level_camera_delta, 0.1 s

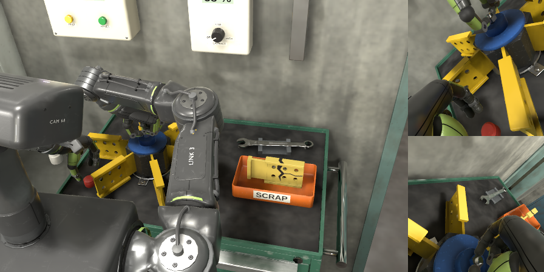R -191 695 901, 0 100 2, 96 -1 28, 5, tips 17 32 107, 18 61 108, 7 44 67, -10 41 60, -21 40 54. L -351 745 836, 0 100 1, -41 1 -91, 43, tips 15 -18 125, 24 -76 125, 6 -76 125, -10 -40 66, -21 -39 59. Base. Camera 1762, -4 62 79, 100 6 0

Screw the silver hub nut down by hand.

R500501500500480500504t500496501i500503500m500500501r500500501l501500501 L501500500500500500501t500501500i500499500m500500500r500500500l501500500 B500500500
